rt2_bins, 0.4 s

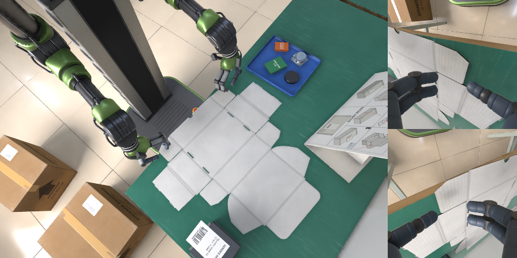R 347 -214 37, 38 41 -83, 8 88 47, 43, tips 0 -31 129, 12 29 131, -12 29 131. L 378 146 37, 30 -47 -83, 8 88 -47, 42, tips 0 30 130, 12 -29 130, -12 -29 130. Base. Camera 627 -229 846, -29 18 -94, 76 64 -11

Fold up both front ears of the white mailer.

0 128 133 115 128 128 128 168 128 128 128 128 128 128 128 128 128 128 122 115 128 128 128 169 128 128 128 128 128 128 128 128 128 128 128 128
